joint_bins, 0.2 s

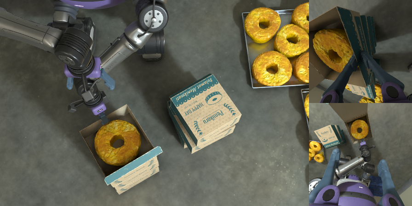R joints 90 -1 -88 69 -91 92 -110, 510 56 766, 0 0 -100, 0 -100 0, 100. L joints 37 -5 -79 43 20 -64 8, 474 25 349, 27 18 -95, -79 -51 -32, 2. Torso joints 27. Camera 965 295 1834, -35 -5 -94, -3 100 -5

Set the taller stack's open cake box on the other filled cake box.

128 128 128 128 128 128 128 255 128 129 128 129 128 127 128 1 128
